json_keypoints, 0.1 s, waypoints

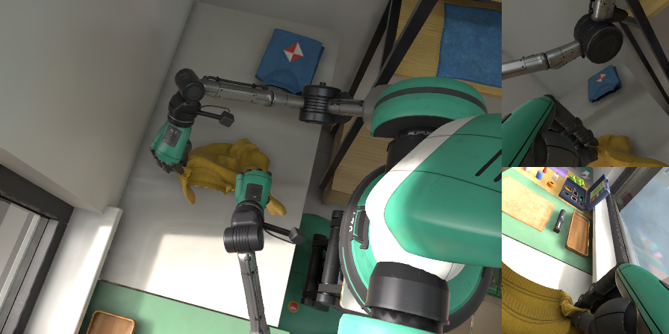R 493 -87 258, 1 9 -100, 26 96 9, 0, tips 19 41 125, 22 56 127, 4 46 125, -13 47 122, -28 49 109. L 288 -80 257, 2 -26 -96, -8 96 -26, 0, tips 16 -41 124, 22 -51 126, 4 -48 125, -12 -47 122, -28 -49 109. Base. Camera 247 194 1199, 8 -32 -94, -97 -24 0
{"right": {"points": [491.7, -97.6, 378.0, 490.3, -96.6, 257.6, 495.5, -77.4, 259.3], "thumb": [19.1, 41.3, 124.7], "index": [21.9, 56.0, 127.2], "middle": [3.9, 46.4, 125.0], "ring": [-12.8, 47.3, 121.6], "little": [-28.0, 49.3, 108.7]}, "left": {"points": [285.3, -48.8, 372.9, 287.1, -70.8, 254.5, 288.6, -90.0, 259.8], "thumb": [15.9, -40.5, 124.3], "index": [22.3, -51.5, 126.0], "middle": [4.0, -47.9, 124.7], "ring": [-12.4, -46.8, 122.0], "little": [-27.9, -48.8, 109.0]}, "base": [0.0, 0.0, 0.000]}

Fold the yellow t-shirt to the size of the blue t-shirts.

{"right": {"points": [493.3, -74.3, 420.3, 495.4, -62.7, 300.5, 500.5, -43.7, 304.1], "thumb": [21.9, 85.8, 95.3], "index": [18.0, 23.6, 110.8], "middle": [5.5, 35.7, 117.9], "ring": [-12.6, 47.3, 121.2], "little": [-27.9, 49.8, 109.2]}, "left": {"points": [292.1, -14.4, 416.2, 293.7, -36.2, 297.8, 295.2, -55.5, 303.1], "thumb": [22.3, -84.7, 95.5], "index": [17.3, -22.4, 110.0], "middle": [5.2, -36.6, 118.0], "ring": [-12.4, -47.4, 121.9], "little": [-27.8, -49.7, 109.2]}, "base": [0.2, 0.0, 0.000]}
